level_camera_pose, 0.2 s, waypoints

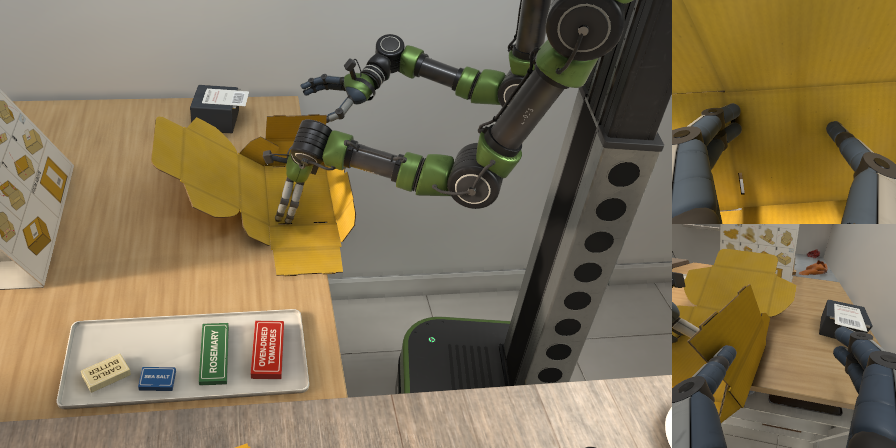R -5 954 1602, -92 34 -22, -29 -17 94, 109, tips 0 -63 146, 12 63 146, -12 63 146. L -62 1076 1365, -26 97 0, 3 1 100, 95, tips 0 57 146, 12 -55 147, -12 -55 146. Base. Camera 1096, 3 64 77, 100 -5 0
R499738650408534478471483594109t500500500i500500500m500500500 L484769591474597500503501600095t500500500i500500500m500500500 B500500500

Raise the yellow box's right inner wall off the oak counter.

R498740656408532478472483594111t500499500m500499500 L485772591475597498504503600097t500501500m500500501
